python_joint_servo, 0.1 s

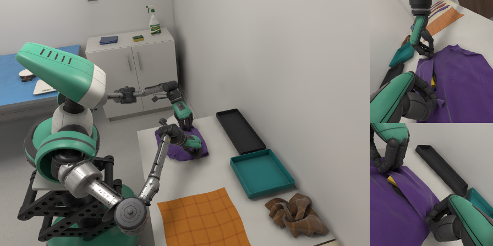R joints 87 52 -64 120 53 -78 48, 565 -119 21, 0 0 -100, 96 26 0, 0, tips 15 51 120, 22 55 125, 4 54 125, -12 51 121, -28 53 109. L joints 72 37 -42 103 79 -79 -23, 565 66 25, 2 -5 -100, -31 95 -6, 0, tips 14 -45 122, 20 -56 126, 4 -54 125, -13 -50 121, -28 -52 109. Torso joints 88. Base. Camera 399 -846 802, 15 77 -63, 97 -24 -5
right.servo_j([1.512, 0.905, -1.116, 2.092, 0.925, -1.359, 0.839])
right.gripper.move(0.000)
right.move_thumb(0.015, 0.051, 0.120)
right.move_index(0.022, 0.055, 0.125)
right.move_middle(0.004, 0.054, 0.125)
right.move_ring(-0.012, 0.051, 0.121)
right.move_little(-0.028, 0.053, 0.109)
left.servo_j([1.259, 0.646, -0.728, 1.797, 1.377, -1.372, -0.405])
left.gripper.move(0.000)
left.move_thumb(0.014, -0.045, 0.122)
left.move_index(0.020, -0.056, 0.126)
left.move_middle(0.004, -0.054, 0.125)
left.move_ring(-0.013, -0.050, 0.121)
left.move_little(-0.028, -0.052, 0.109)
torso.move(0.088)
base.move(0.000, 0.000, 0.000)

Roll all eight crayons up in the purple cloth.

right.servo_j([1.510, 0.913, -1.113, 2.103, 0.927, -1.363, 0.842])
right.gripper.move(0.011)
right.move_thumb(0.015, 0.033, 0.124)
right.move_index(0.022, 0.062, 0.125)
right.move_middle(0.004, 0.063, 0.125)
right.move_ring(-0.012, 0.059, 0.121)
right.move_little(-0.028, 0.063, 0.109)
left.servo_j([1.256, 0.651, -0.725, 1.797, 1.381, -1.374, -0.410])
left.gripper.move(0.010)
left.move_thumb(0.015, -0.032, 0.124)
left.move_index(0.021, -0.062, 0.125)
left.move_middle(0.004, -0.062, 0.125)
left.move_ring(-0.013, -0.061, 0.122)
left.move_little(-0.028, -0.064, 0.109)
